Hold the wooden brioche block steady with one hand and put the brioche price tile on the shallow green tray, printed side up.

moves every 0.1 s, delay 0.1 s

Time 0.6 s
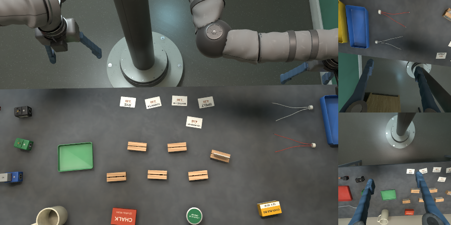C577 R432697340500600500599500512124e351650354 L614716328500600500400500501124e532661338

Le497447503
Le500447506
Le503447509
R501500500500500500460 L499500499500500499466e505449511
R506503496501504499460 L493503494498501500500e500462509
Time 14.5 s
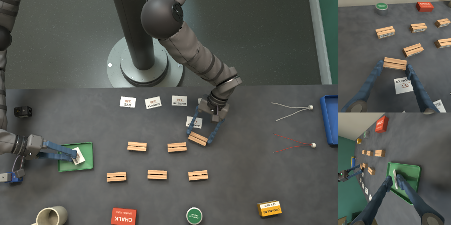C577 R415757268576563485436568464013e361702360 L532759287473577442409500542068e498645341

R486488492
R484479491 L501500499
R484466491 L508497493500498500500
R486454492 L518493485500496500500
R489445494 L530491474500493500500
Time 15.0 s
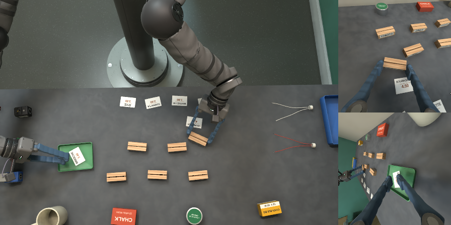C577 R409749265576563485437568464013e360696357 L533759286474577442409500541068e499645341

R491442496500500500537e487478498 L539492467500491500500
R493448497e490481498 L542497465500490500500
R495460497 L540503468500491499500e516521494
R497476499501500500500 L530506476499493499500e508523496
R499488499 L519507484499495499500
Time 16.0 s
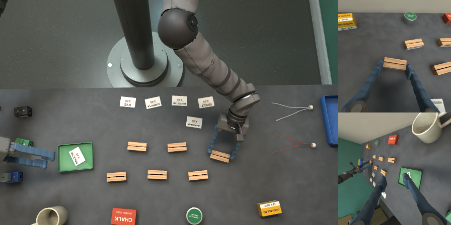C577 R406727263576563485436568464050e356688356 L551759271483577438404500527068e508653339

L500500500500500500521
hold
hold
hold
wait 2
L501494503
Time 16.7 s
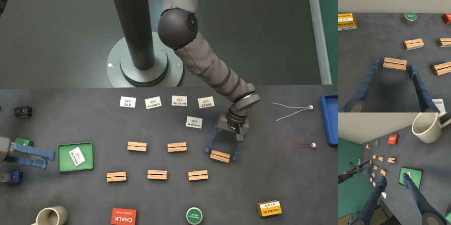C577 R406727263576563485436568464050e356688356 L551759271483577438404500527089e508653339

L502482507
L503466511
L504451515
L505442517e493452510
L506436519
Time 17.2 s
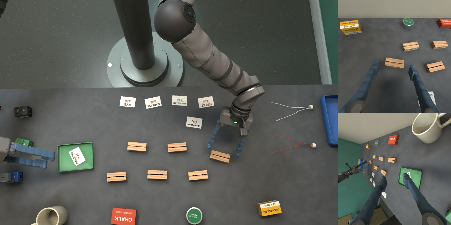C577 R406727263576563485436568464050e356688356 L553743276483576438404501527089e505642340

L505440518
L504451515
L502467510
L502482505
L501492502
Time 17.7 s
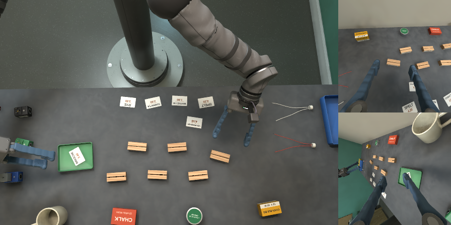C577 R406727263576563485436568464050e356688356 L554728281483577438404501527089e502628345

hold
hold
hold
hold
hold
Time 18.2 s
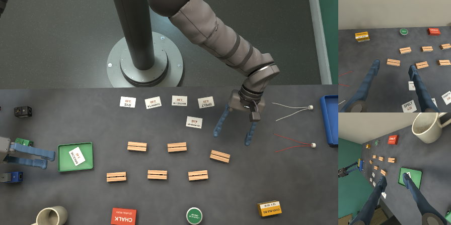C577 R406727263576563485436568464050e356688356 L554727281483577438404500527089e503627345

hold
hold
hold
hold
hold
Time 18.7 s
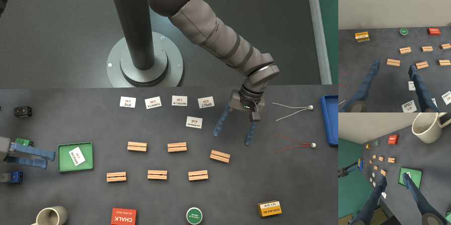C577 R406727263576563485436568464050e356688356 L554727281483577438404500527089e503627345

done
